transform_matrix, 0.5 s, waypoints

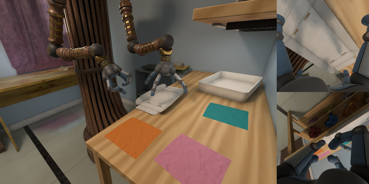R 472 -177 881, 54 17 -82, 78 25 57, 15, tips 0 0 179, 34 0 132, 0 35 132, -34 0 132. L 620 34 866, 0 0 -100, 100 5 0, 195, tips 0 137 159, 138 0 162, 0 -138 162, -138 0 162. Base. Camera 1010 -642 1178, -62 68 -40, 75 66 -4
right matrix: -0.304 0.783 0.542 0.472 0.953 0.251 0.172 -0.177 -0.001 0.569 -0.822 0.881; gripper: 0.015; thumb: 0.000 0.000 0.179; index: 0.034 0.000 0.132; middle: 0.000 0.035 0.132; ring: -0.034 0.000 0.132
left matrix: -0.053 0.999 -0.002 0.620 0.999 0.053 -0.001 0.034 -0.001 -0.002 -1.000 0.866; gripper: 0.195; thumb: 0.000 0.137 0.159; index: 0.138 0.000 0.162; middle: 0.000 -0.138 0.162; ring: -0.138 0.000 0.162
base: 0.000 0.000 0.000

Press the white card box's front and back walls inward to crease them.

right matrix: -0.304 0.783 0.543 0.472 0.953 0.251 0.172 -0.178 -0.001 0.569 -0.822 0.881; thumb: 0.000 -0.001 0.179
left matrix: -0.053 0.999 -0.002 0.620 0.999 0.053 -0.001 0.034 -0.001 -0.003 -1.000 0.857; thumb: 0.000 0.125 0.169; index: 0.125 0.000 0.169; middle: 0.000 -0.126 0.169; ring: -0.127 0.000 0.167
